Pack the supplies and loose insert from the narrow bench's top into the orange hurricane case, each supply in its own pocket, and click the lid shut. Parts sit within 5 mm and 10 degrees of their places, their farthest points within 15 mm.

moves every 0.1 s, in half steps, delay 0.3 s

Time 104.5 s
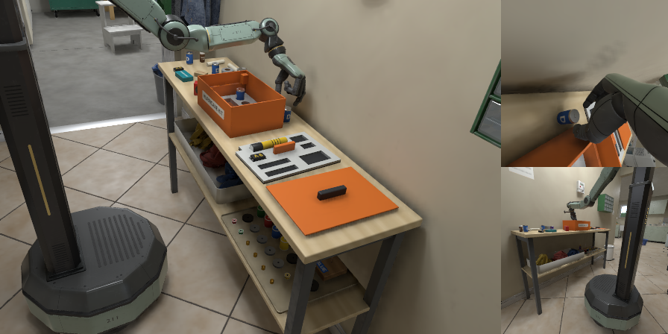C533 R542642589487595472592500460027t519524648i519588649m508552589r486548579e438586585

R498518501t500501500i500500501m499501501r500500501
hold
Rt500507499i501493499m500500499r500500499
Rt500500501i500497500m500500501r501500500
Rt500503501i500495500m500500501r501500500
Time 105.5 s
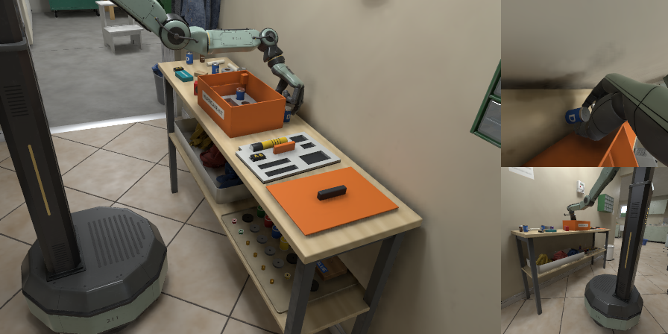C533 R542651589487595472592500460018t520530649i520583650m508552590r487548580e439585585

Rt502520494i503480494
Rm500500496r500500496
Ri503480494m500500496r500500497
Rm500500496r500500497
Rm500500496r500500497
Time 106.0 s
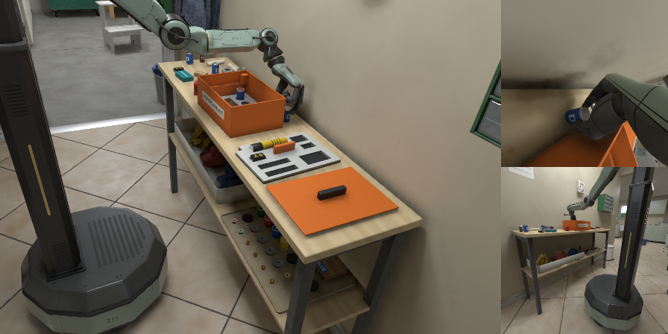C533 R542651589487595472592500460013t520533648i521580650m508552586r487548577e439585585

Rm500500496r500501497
R500494500
R500464500m500500497r500501497
R500432500
R500408500m500501498r500501497
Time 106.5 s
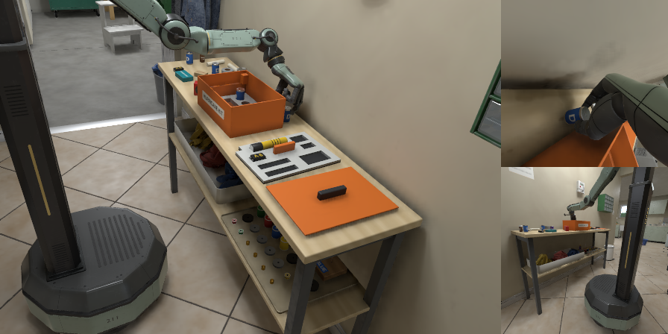C533 R542651589487595472592500460013t520533648i521580650m508552580r487549572e439585585

R500396500500498500500
R496400500500492500500
R488414500500484500500m500501499r500501499
R482442502498474501500
R479470501498466501500
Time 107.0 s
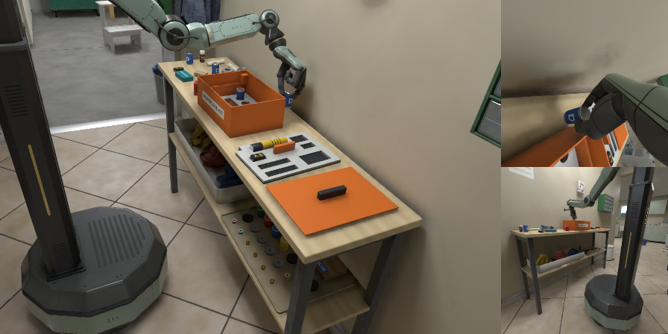C533 R542633589488595472592500461013t520533648i521579650m508553577r487550568e438586585

R479488501499464503500
R481494500501464502500
R481496500500464500500
R481496500500464500500
R482498502500464500500
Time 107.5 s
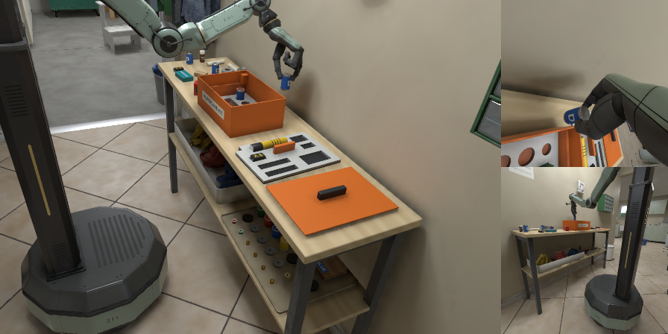C533 R538619590496595469599500486014t520533648i521579650m508554576r487551567e433592582

R484500501500464500500
R484500501501464502500
R484500501501464502500
R484498498500464500500
R484498498500464500500
